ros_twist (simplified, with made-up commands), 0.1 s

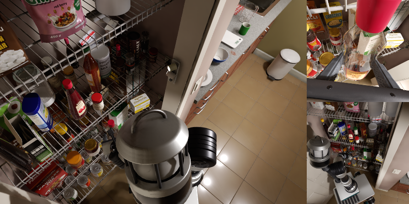R 243 333 256, 66 23 -71, 34 -94 1, 76. Camera -187 204 1248, 54 -7 -84, 0 -100 8

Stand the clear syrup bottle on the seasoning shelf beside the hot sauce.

twist: {linear: {x: 0.054, y: -0.085, z: 0.206}, angular: {x: 0.02, y: -0.01, z: -0.09}}
gripper: {position: 0.071}
